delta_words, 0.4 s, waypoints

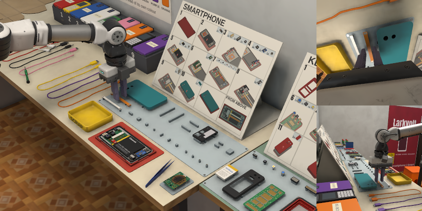R -168 923 1443, 0 100 0, 77 0 64, 20. Camera 949, -3 56 83, 100 5 0

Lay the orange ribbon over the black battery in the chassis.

R down 8
